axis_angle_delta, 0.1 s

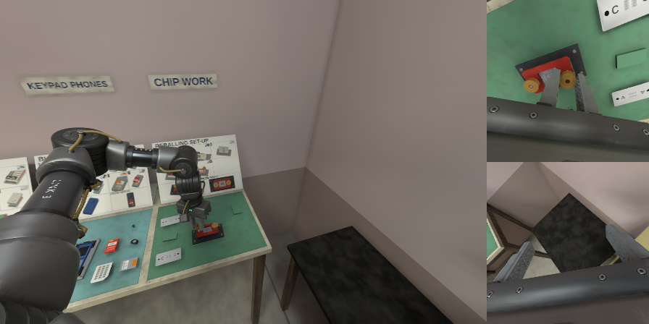R 478 -417 292, 71 25 -66, 19 -97 -16, 110. L 480 384 63, 0 0 -100, -15 99 0, 24. Base. Camera 133 37 609, 79 35 -50, 41 -91 0

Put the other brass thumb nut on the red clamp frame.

right position: 0.0 0.0 0.0
left position: 0.0 -0.1 -0.3; rotation: -0.02 0.14 -0.99 0.1; gripper: 1.9
base: 0.0 0.0 0.0
